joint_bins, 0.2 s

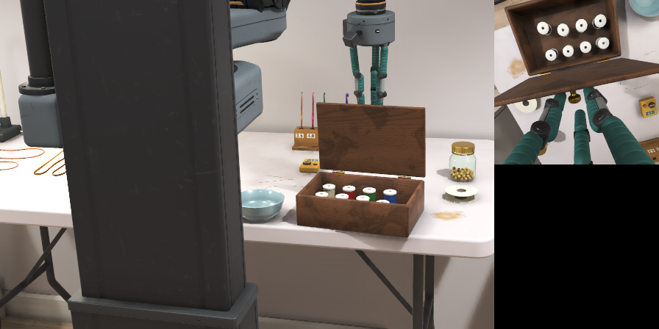R joints 25 -10 57 76 -14 54 -54, 645 -184 228, 2 0 -100, -41 91 -1, 30. Torso joints 892. Base. Camera -1093 -476 679, 90 30 -31, 30 -95 -5

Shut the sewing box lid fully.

129 127 124 137 130 122 129 30 128 128 128 128
